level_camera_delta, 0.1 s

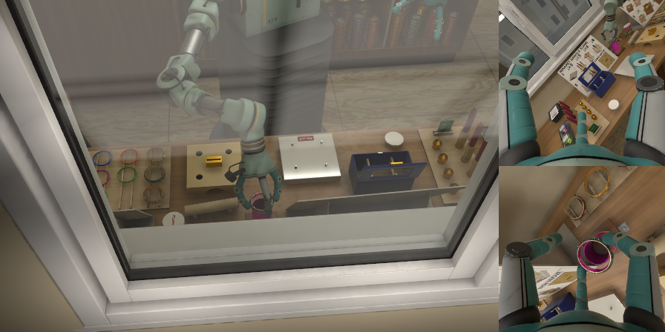R 10 1152 792, 15 86 -48, -26 51 82, 69, tips 0 -42 146, 37 22 146, -37 21 147. L 474 944 1295, -47 7 -88, -87 15 48, 142, tips 0 82 147, 71 -41 147, -71 -41 147. Base. Camera 1294, -2 78 62, 100 2 0

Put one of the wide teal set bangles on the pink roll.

R500502500500500500485t500500500i489497498m512498498 L500500500500500500500 B500500500
